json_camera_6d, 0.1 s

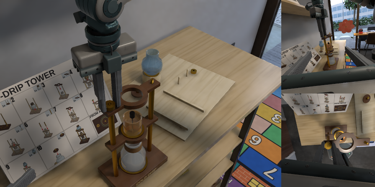R -75 23 686, -1 75 66, 86 -33 38, 27. L -159 187 539, 46 -51 73, 89 31 -34, 128. Camera 1611, 1 -75 -67
{"right": {"position": [-0.075, 0.023, 0.686], "rotation": [-0.507, -0.573, 0.644, 0.862, -0.331, 0.384], "gripper": 0.027}, "left": {"position": [-0.159, 0.187, 0.539], "rotation": [0.056, -0.803, -0.594, 0.888, 0.312, -0.339], "gripper": 0.128}}

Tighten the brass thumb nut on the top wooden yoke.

{"right": {"position": [-0.075, 0.023, 0.685], "rotation": [-0.502, -0.576, 0.646, 0.865, -0.328, 0.379], "gripper": 0.038}, "left": {"position": [-0.159, 0.187, 0.539], "rotation": [0.057, -0.803, -0.593, 0.887, 0.313, -0.339], "gripper": 0.128}}
